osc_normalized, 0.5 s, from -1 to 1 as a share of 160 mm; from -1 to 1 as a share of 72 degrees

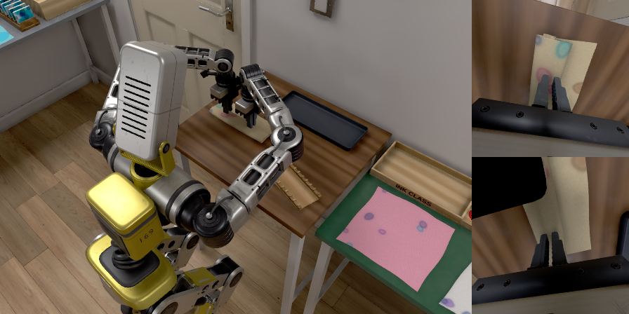R 480 37 37, 0 0 -100, 100 1 0, 7. L 480 153 37, 1 0 -100, 100 0 1, 8. Base. Camera -275 -635 1004, 47 47 -75, 68 -73 -3

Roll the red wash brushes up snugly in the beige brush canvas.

[-0.040, -0.002, 0.001, 0.005, 0.007, 0.000, 0.53, -0.035, 0.002, 0.002, -0.002, 0.005, 0.000, 0.53, 0.000, 0.000, 0.000]
